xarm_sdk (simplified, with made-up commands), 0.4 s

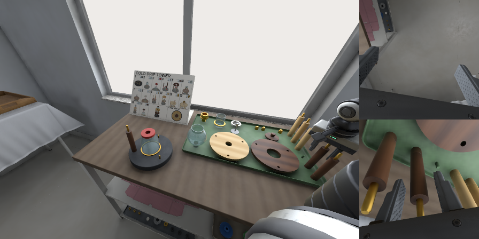R 114 -669 97, -2 -26 -97, 100 -7 0, 42. L 307 274 471, 0 -1 -100, -34 94 -1, 110. Base. Head -31 35. Camera 116 -45 465, 71 -42 -57, -51 -86 0
right.set_servo_cartesian([113.5, -668.9, 97.1, -179.9, 15.0, 86.0])
right.set_gripper_position(322)
left.set_servo_cartesian([307.4, 274.2, 471.0, -179.6, 0.0, -160.2])
left.set_gripper_position(850)
base.move(0.0, 0.0, 0.0)
head.move(-30.7, 34.5)

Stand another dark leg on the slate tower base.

right.set_servo_cartesian([113.1, -669.9, 93.3, -179.9, 15.0, 85.9])
right.set_gripper_position(75)
left.set_servo_cartesian([307.4, 274.2, 470.9, -179.6, 0.0, -160.2])
